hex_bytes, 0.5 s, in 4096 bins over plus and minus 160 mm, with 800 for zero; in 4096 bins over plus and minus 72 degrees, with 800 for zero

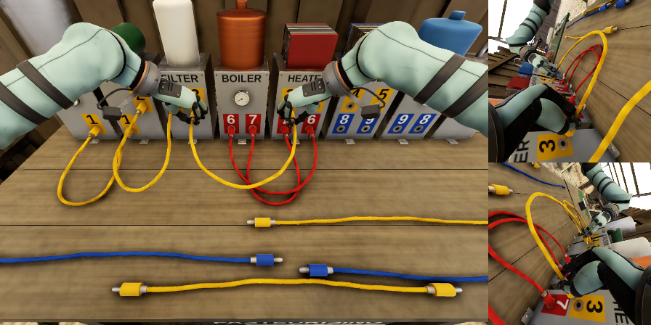R 112 277 409, -6 93 36, -100 -7 0, 6, tips 13 28 104, 22 44 105, 3 50 105. L -119 274 409, 7 92 39, -100 7 3, 6, tips 13 -29 104, 18 -46 106, 4 -50 106. Base. Head 0 27. Camera 392, 0 71 70, 100 0 0

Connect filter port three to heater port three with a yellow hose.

78A80181B800800800FFF80080080080080080080080080079080382B800800800FFF800800800800800800800800800800800800800800
